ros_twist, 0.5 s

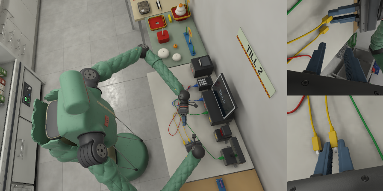R 664 -185 893, -5 53 -85, 99 12 1, 12. L 652 -61 976, -18 -82 -54, -34 -47 82, 34. Base. Camera 479 -550 2468, -5 47 -88, 97 -17 -15

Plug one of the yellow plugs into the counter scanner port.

right_twist: {linear: {x: -0.019, y: 0.065, z: 0.072}, angular: {x: 0.58, y: -0.63, z: 0.56}}
right_gripper: {position: 0.000}
left_twist: {linear: {x: -0.007, y: -0.024, z: -0.021}, angular: {x: 0.00, y: 0.00, z: 0.02}}
left_gripper: {position: 0.034}
cmd_vel: {linear: {x: 0.000, y: 0.000}, angular: {z: 0.000}}
